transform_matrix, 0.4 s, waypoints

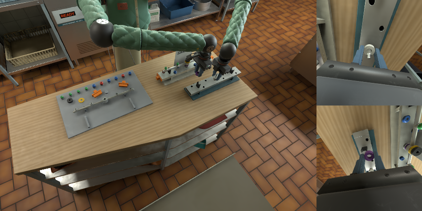R 744 262 165, 0 0 -100, -99 -15 0, 27. L 743 414 82, 0 0 -100, 99 15 0, 31. Base. Camera 1357 -246 938, -50 22 -84, 33 94 5
right matrix: 0.150 -0.989 -0.001 0.744 -0.989 -0.150 0.002 0.262 -0.002 0.000 -1.000 0.165; gripper: 0.027
left matrix: -0.153 0.988 -0.001 0.743 0.988 0.153 0.000 0.414 0.000 -0.001 -1.000 0.082; gripper: 0.031
base: 0.000 0.000 0.000

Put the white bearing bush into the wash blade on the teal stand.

right matrix: 0.150 -0.989 -0.001 0.744 -0.989 -0.150 0.002 0.263 -0.002 0.001 -1.000 0.164; gripper: 0.000
left matrix: -0.153 0.988 -0.003 0.743 0.988 0.153 -0.001 0.415 0.000 -0.003 -1.000 0.063; gripper: 0.021
